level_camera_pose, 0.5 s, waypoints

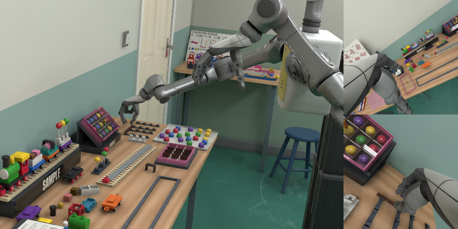R -149 743 2337, -5 100 2, -97 -5 24, 18, tips 16 34 134, 26 68 136, 7 68 136, -11 44 71. L 159 296 1354, 0 100 0, 99 0 -14, 104, tips 9 10 133, 25 -112 135, 6 -113 135, -11 -113 131. Base. Camera 802, 2 28 96, 100 -8 0
R463686834495600502403495524018t500500500i500500500m500500500r500500500 L540574589500600500599500486104t500500500i500500500m500500500r500500500 B500500500

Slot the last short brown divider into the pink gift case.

R463694834493600502403493524018
